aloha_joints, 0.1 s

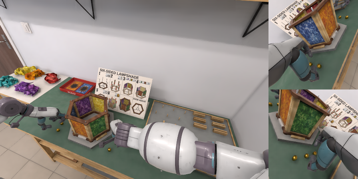R joints 58 61 -95 122 13 -46 68, 484 -169 61, 5 3 -100, 91 40 5, 23, tips 24 27 133, 25 86 135, 8 54 93. L joints 6 38 -14 113 -128 62 156, 513 223 57, 3 -4 -100, -69 72 -5, 22, tips 24 -27 133, 25 -86 135, 8 -54 93. Torso joints 568. Base. Camera 105 -287 723, 78 7 -62, 12 -99 5
[0.108, 0.657, -0.252, 1.965, -2.232, 1.083, 2.720, 0.19, 0.024, -0.027, 0.133, 0.025, -0.086, 0.135, 0.008, -0.054, 0.093, 1.016, 1.061, -1.650, 2.136, 0.218, -0.811, 1.180, 0.19, 0.024, 0.027, 0.133, 0.025, 0.086, 0.135, 0.008, 0.054, 0.093, 0.568, 0.000, 0.000, 0.000]

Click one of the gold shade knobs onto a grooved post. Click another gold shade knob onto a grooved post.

[0.094, 0.642, -0.260, 1.936, -2.243, 1.050, 2.693, 0.17, 0.024, -0.028, 0.133, 0.025, -0.085, 0.135, 0.008, -0.054, 0.093, 0.976, 1.039, -1.646, 2.094, 0.166, -0.786, 1.202, 0.17, 0.024, 0.031, 0.133, 0.025, 0.085, 0.135, 0.008, 0.054, 0.093, 0.568, 0.000, 0.000, 0.000]
